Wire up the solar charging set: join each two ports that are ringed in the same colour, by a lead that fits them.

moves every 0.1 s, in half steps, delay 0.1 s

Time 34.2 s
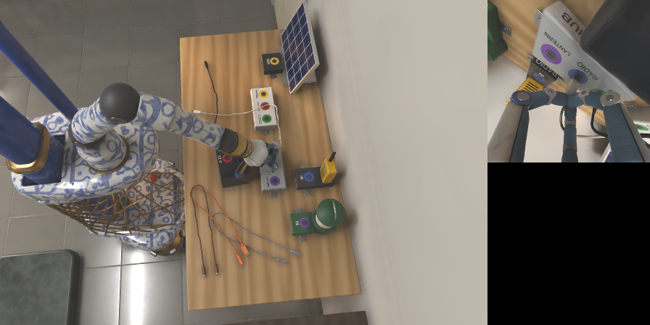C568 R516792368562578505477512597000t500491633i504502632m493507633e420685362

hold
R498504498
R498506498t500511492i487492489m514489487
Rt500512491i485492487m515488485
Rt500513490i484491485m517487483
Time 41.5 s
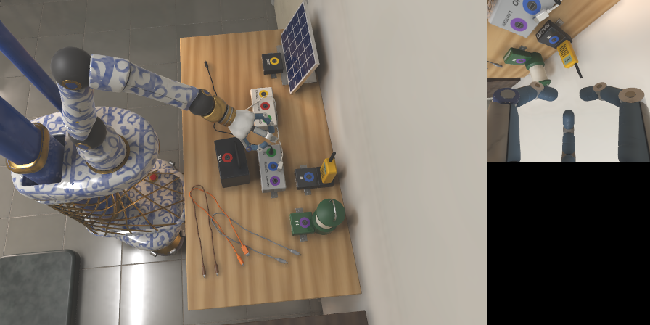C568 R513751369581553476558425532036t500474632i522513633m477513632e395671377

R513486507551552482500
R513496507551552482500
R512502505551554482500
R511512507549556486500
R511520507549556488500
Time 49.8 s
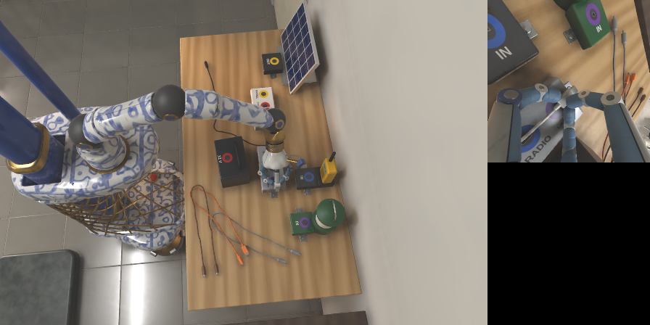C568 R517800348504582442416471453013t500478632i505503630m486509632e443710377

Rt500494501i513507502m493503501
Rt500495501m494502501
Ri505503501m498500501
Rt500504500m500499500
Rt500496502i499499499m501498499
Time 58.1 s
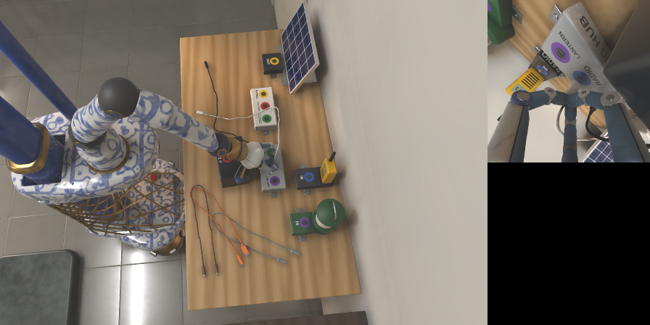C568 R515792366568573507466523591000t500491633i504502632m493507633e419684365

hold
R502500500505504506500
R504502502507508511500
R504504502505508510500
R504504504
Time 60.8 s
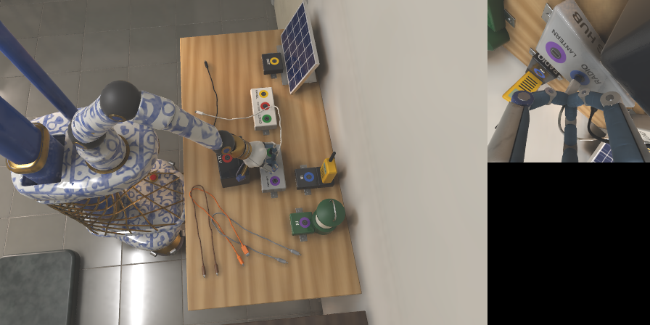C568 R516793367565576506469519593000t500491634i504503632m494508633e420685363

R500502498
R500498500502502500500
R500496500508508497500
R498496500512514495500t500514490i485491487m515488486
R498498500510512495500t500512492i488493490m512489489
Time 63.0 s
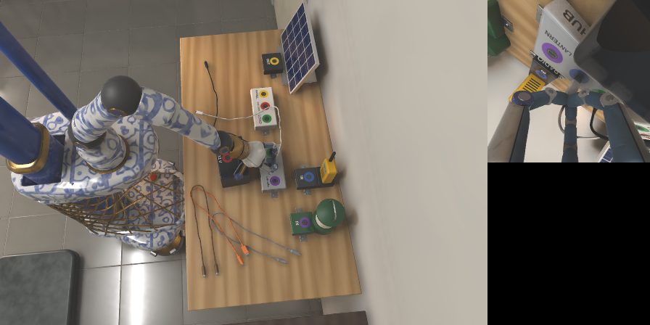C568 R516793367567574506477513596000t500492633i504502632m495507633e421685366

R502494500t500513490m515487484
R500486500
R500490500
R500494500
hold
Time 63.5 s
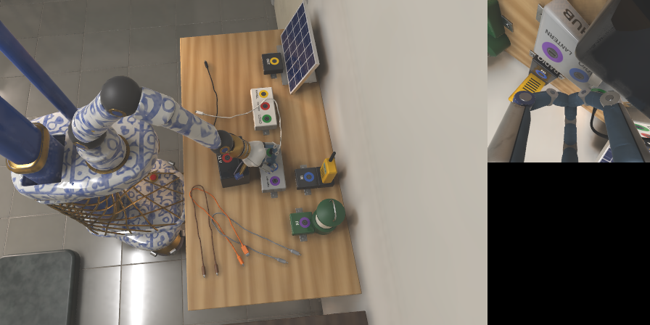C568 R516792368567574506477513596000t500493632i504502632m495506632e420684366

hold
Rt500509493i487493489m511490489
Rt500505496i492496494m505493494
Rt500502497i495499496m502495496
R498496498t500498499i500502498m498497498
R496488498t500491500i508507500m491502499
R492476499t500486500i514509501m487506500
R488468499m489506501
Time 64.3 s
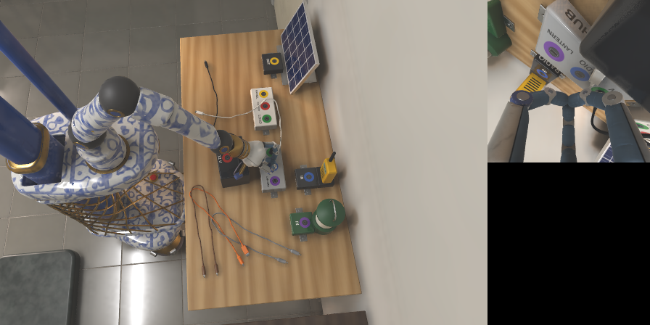C568 R515791367567574506477513596003t500489632i506504631m491504632e419683365

R486458499
R484454499t500498500m498502500
R488460499i501500500
R492472499t500501500m501500500
R496486498
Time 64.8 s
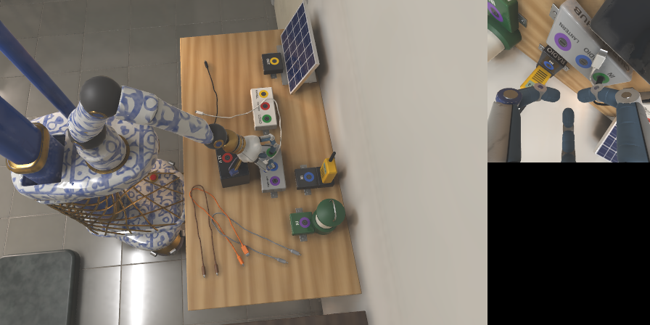C568 R512780367567574506477513596028t500478632i519512633m481511632e409678361

hold
Rt500501500i499499500m501500500
hold
R500498500498498500500t500497500i503501500m497502500
R500486502492494503500t500495500i504502500m496502500
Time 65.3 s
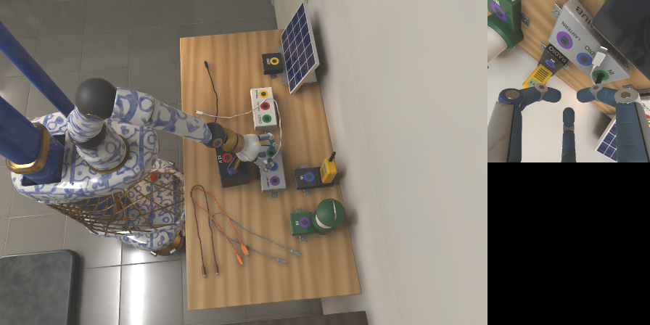C568 R512779367567574506476514596027t500479632i518511633m481511632e408678360

R500472502484486503500m496502500
R498462502473478508500
R498456504465470513500e483504461
R499452506458462520500
R499452506456456526500
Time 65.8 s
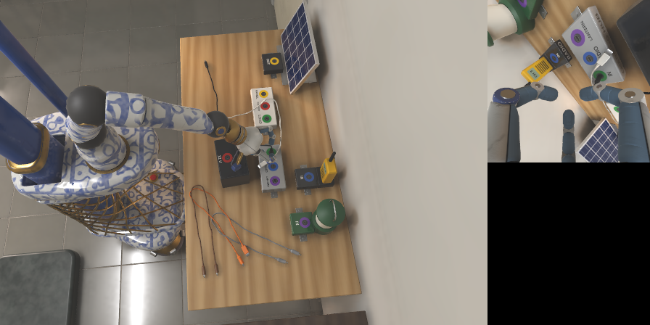C568 R511769368558581500453534582035t500474632i522513633m478513632e404678353

R499466512457452532500
R499484512457452538500
R499506512460452544500
R499524512464454545500
R501540510470454549500
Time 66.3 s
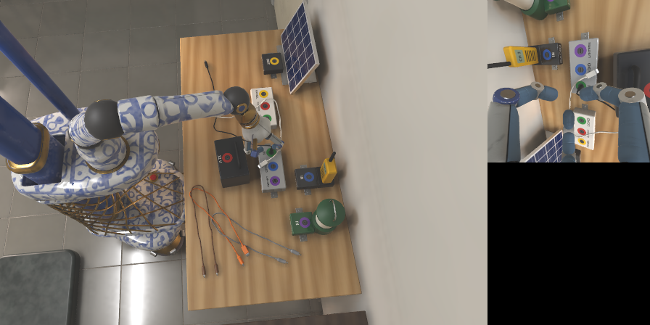C568 R510766370533594490416534543035t500474632i522513633m478513632e413684350

R501552508472454553500
R501562506477458554500
R500564504482462550500
R498562502488470541500
R500556500490480529500
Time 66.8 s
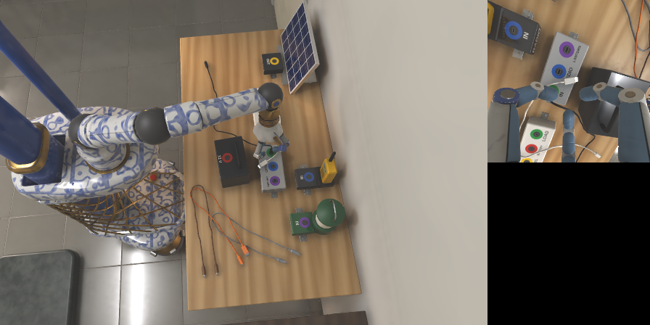C568 R509782371493597475400493500035t500474632i522513633m478513632e439707358

R498546500495488516500
R498532498499494506500
R498516496
hold
hold
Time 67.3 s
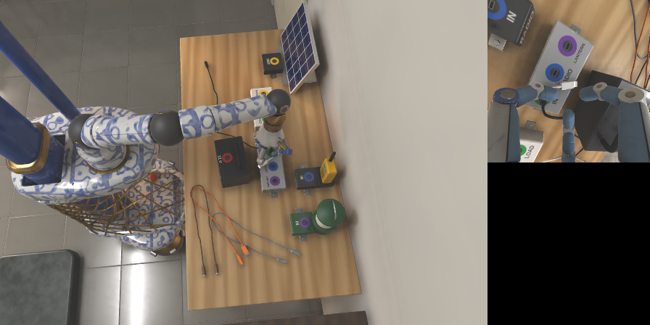C568 R509789371487595473401485494035t500474632i522513633m478513632e442713359

R500498500
hold
hold
hold
R498512496500502502500
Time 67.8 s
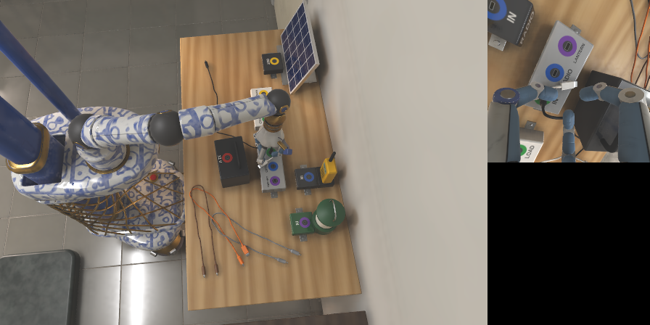C568 R509789371487595473401485494035t500474632i522513633m478513632e442713359

R493526491
R493536489
R491536487498500500500
R493538489
R495536490
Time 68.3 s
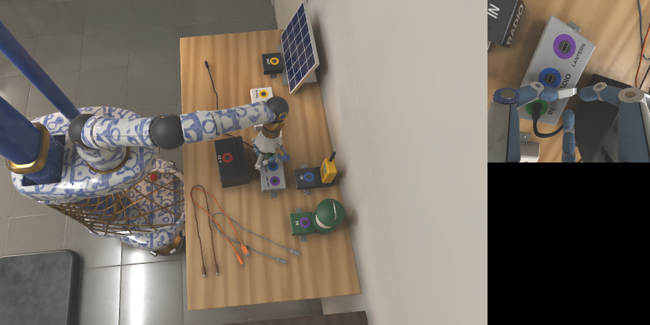C568 R507797369486595472401484495035t500474632i522513633m478513632e443714357

R497528492
R498520496
R498510498
hold
Rt500505501i495497500m503498502
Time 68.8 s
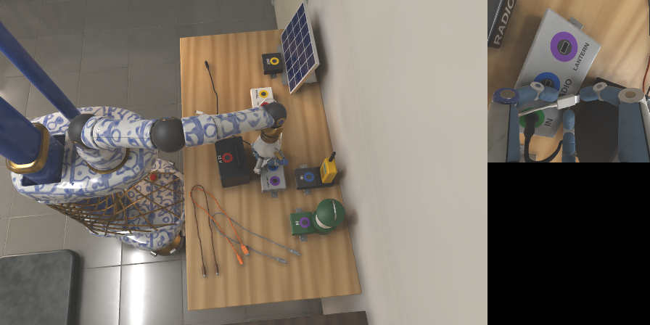C568 R506801368486595472401484495035t500475632i522513633m478513631e443716356

hold
hold
Rt500503501i495497500m503498501
Ri495497500m503498501
Rt500502501m503498501
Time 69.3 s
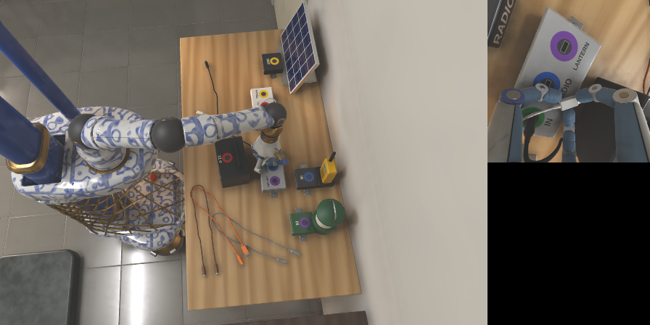C568 R506802368486595472401484495022t500481632i516509633m483510632e443716356

R500506498t500503501i499500499m499500501
Rt500499500i497498498m500499500
Rt500501499i494496496m504497498
Rt500502499i492495496m505496498
hold
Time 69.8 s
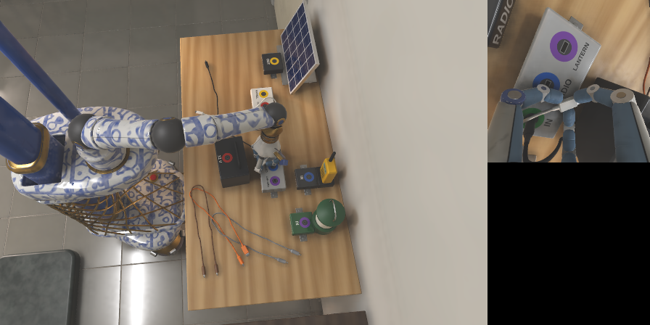C568 R506802368486595472401484495020t500482631i515508633m484510631e443716356

Rt500502499i493497496
Rt500502499i493497496
Rm506497498
hold
R502502498
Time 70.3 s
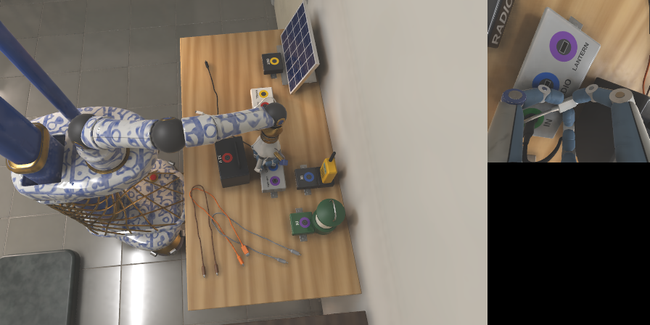C568 R506802367486595472401484495018t500483631i515507633m484509631e443716356

R502500498
R502496496498498500500
R503496494496496500500
R509496487494492503500i494499497m505498498
R514498479490488505500t500501500i495499498m503498499
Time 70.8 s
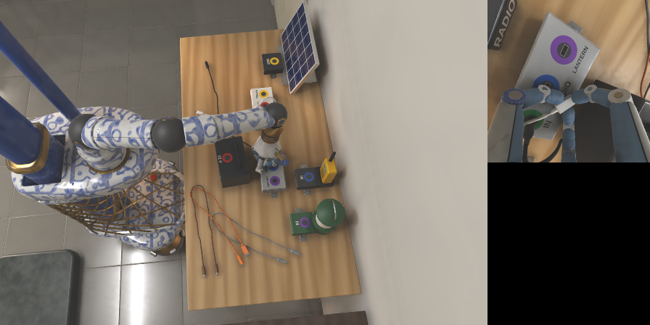C568 R507801366486594470402483493015t500483631i512506632m486508631e443717357

R519498470484482505500
R523498466482478506500m503498499
R525498462480478506500t500502500
R525498462478476506500t500502499m504498498
R523498464480478504500t500503499i496498497
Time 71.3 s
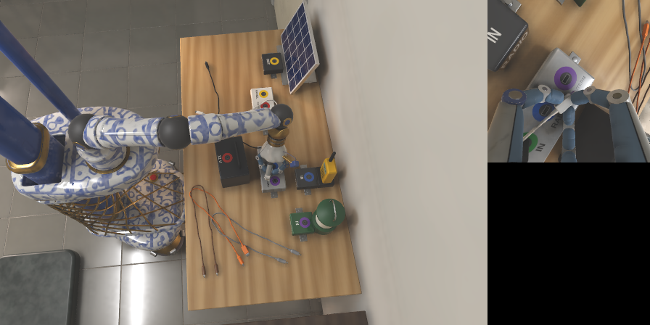C568 R513801356488587453406475478014t500483632i511506632m486508632e447721361

R521498468482480502500i495498497m504497498
R516500475486484501500m504497498
R511504483490488501500
R505504492
R502502496
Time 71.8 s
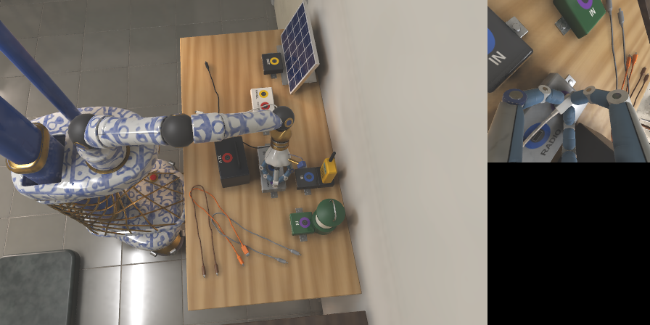C568 R517801350493582443410471469013t500484632i511506632m487509632e447723363

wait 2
Rt500501499i497499498m502498499
Rt500501500i499500500m501500500
Rt500499500i501501500m499501500
Rt500498500i502501500m498501500
Rt500497500i502501500m497501500
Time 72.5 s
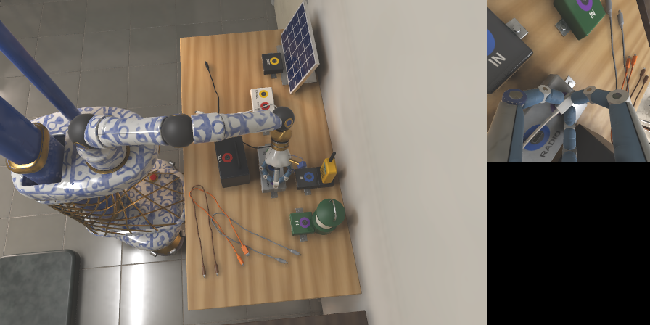C568 R517801350493582443410471469015t500483632i512506633m486510632e447723363

Rt500496500i503502500m497501500
Rt500494501i507504500m494502501
Rt500494501m493502501
Rt500495501m492502502
Rt500496501m493501502
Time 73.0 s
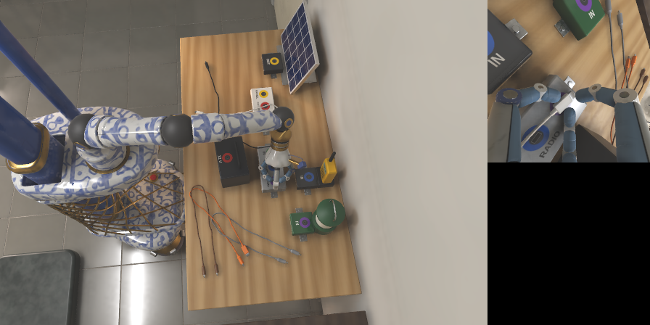C568 R517800350493582443409471469028t500477632i518510633m482512631e447723363

R501502506t500497502m493501502
R501500516
R502500522t500501501i499500500m498499501
R502502520t500504499i496498498m504497499
R499502512t500506497i494497496m507496497
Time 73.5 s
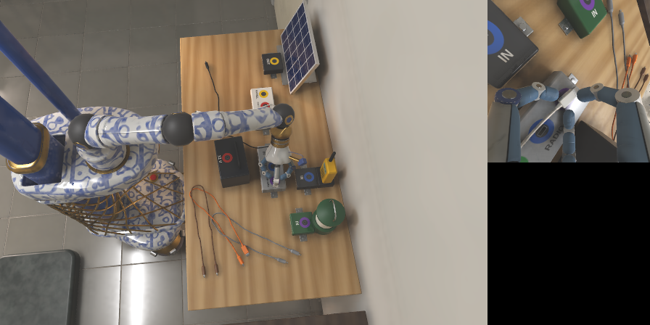C568 R518800353493582443410471469029t500477633i518510632m480512632e448723365

Rt500505498i495497497
R500500502i496498498m503497498
Rt500502500i498499500m502498500
Rt500498502i504503503m498501503
R500500502500506500500i505503503
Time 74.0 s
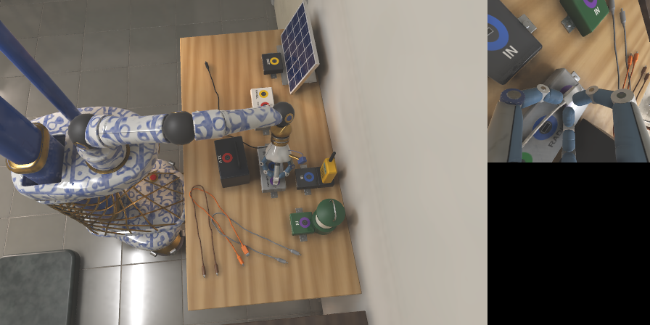C568 R517800354493582443409471469018t500482631i513508630m485509630e448723365

R498502504500520500500
R499504506500522500500m498501501
R498504504500512500500
R500504502m497500501
hold
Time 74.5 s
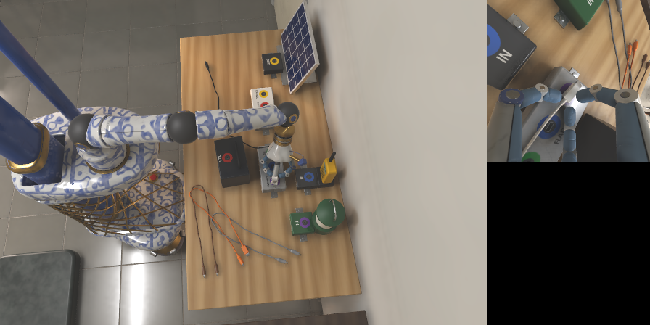C568 R517800355487582444406471480024t500480632i518510632m484511632e450728368

Rm496499501
R500500500t500499501
Rm495499501
Rm496499501
Rm496499501
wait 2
R500506500
R500510500m497499502
hold
Rm496498502
hold
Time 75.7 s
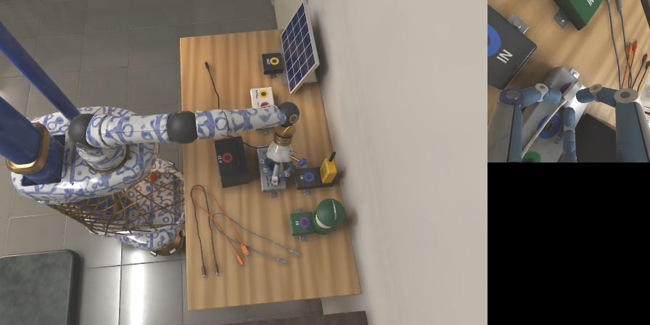C568 R517800355487582445407471479024t500480632i518510632m483511632e450728368

hold
R500510500
R500512502t500502500i498499500m499497501
Rt500504500i496498500m503497500
R500512500
Rt500503501i496498501m502496501
Rt500503501i496497500m502496501
Rt500503501i496497500m502495501
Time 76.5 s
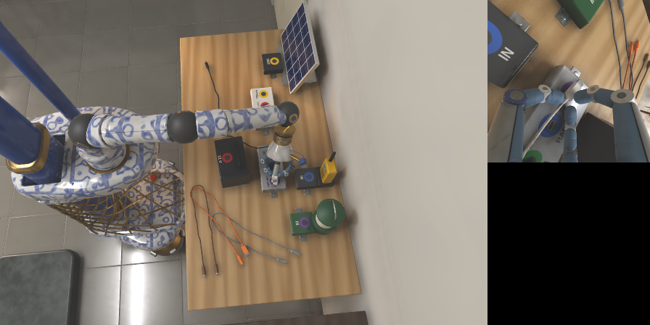C568 R517801355487582445407471479016t500484632i513508633m487511632e450728368

Rt500503501i496497500m502495501
Rt500504500i496497500m503495500
Rt500504500i496498500m503495500
Rt500505500i495498500m503495500
Rt500502501i499500500m499498500
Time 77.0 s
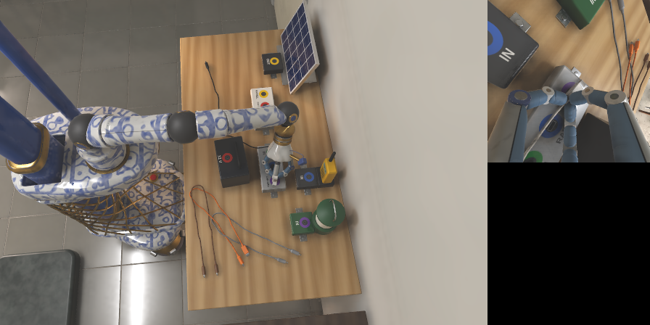C568 R517801355487582445406472479005t500489632i508504633m492507633e450728368

Rt500502498i496498497m502496497
Rt500502497i495497496m504495496
hold
Rt500504498i496498498
Ri496498498m504495497
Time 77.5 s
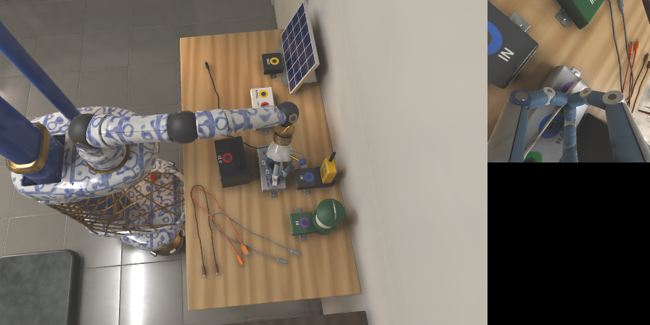C568 R517801355487582444406471479002t500489632i506503631m493506632e450728368

Rt500505497i495498497m505495496
R500506496t500506496m506494495
R500500496i494497497m507493495
R500494496
R498484498t500507495i493497496m508492493
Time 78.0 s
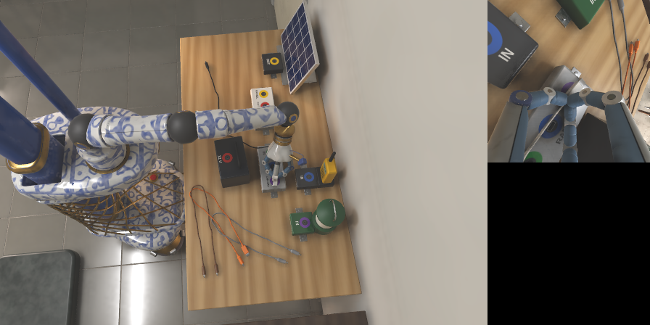C568 R517801355487582444406471479001t500490632i505502631m493507632e450728368

R498476500502502498500t500506496i496499498m505494495
R498466500507504485500t500505497i495498497m506494495
R498458500514506473500
R496450500520510458500i494498496
R496448502528516449500t500506496i493497495m507493494
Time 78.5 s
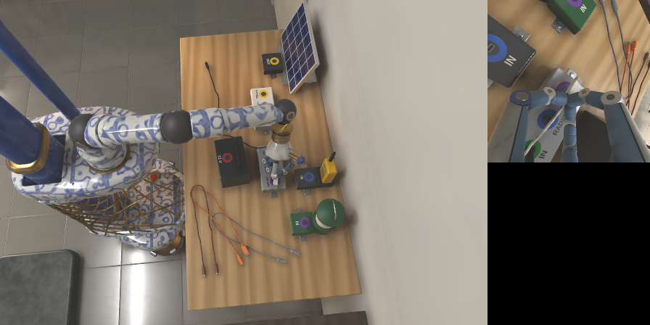C568 R517793355497587450403486481001t500490633i505502631m493506633e443714360

R494442505533518445500t500507496m508493493
R493442507538520447500t500507495i492496494m509493492
R493442509541522446500
R495446510544524448500
R495452512546526452500
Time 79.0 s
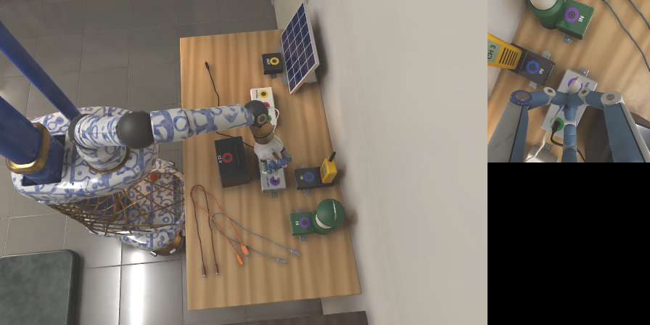C568 R517779358534591475407536503000t500490633i505502631m493506633e421691347

R495458514548528456500
R493472517551530461500
R496488518553532467500
R498508518554534473500
R498524518552534479500t500506496i493497496m507493494
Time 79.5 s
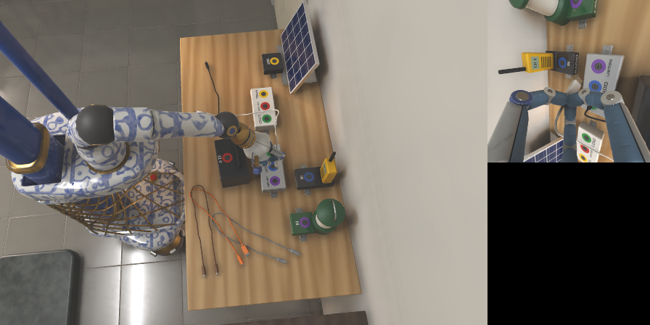C568 R516771362560580497429555544000t500490633i505502631m493506633e408683346

R498542518549534488500i494498496m506494494
R497552516544532496500i493497495m507493494
R499554512532526501500t500507496m508493493
R501550506520518502500t500507495i492496494m509492492
R500538502t500506496i493497495m508493494
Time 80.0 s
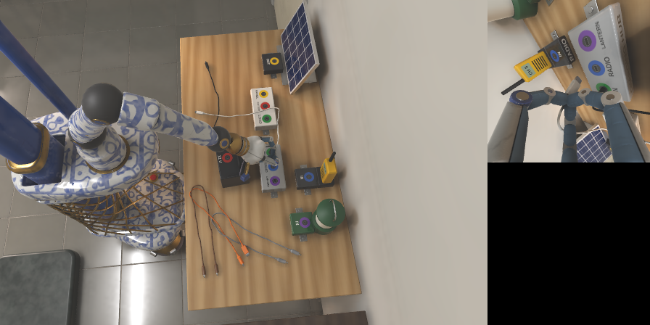C568 R516783367568573509453534582000t500490633i505502631m493506633e415681362

R500524500502504502500i495498497m506494495
R500510500i495498496
hold
hold
hold
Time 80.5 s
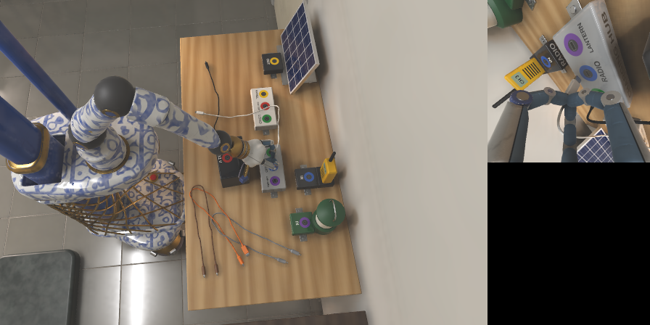C568 R516788367568573508455532584000t500490633i505502632m493506633e417682365

R507512507
R513522513
R515524511
R508518501
R504514500
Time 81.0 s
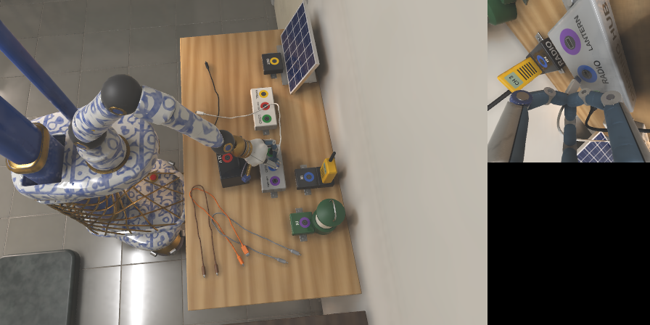C568 R518792369568573508455532584000t500490633i505502632m493507633e421685368

R502510500
R502508498
R503506492t500507496i493497495m508493493
R505504488i492496495
R505504488t500508495m509492492
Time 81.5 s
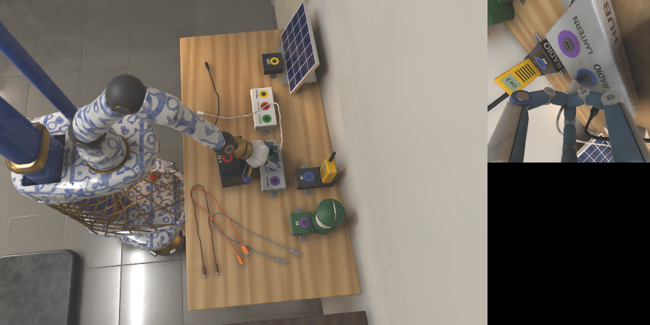C568 R519793368568573508455532584001t500490633i505502631m493506633e422686367

R503504490
R503502492i492496494
R502498496m510493492
R500490496
R486480497t500507495i493497495m509494493
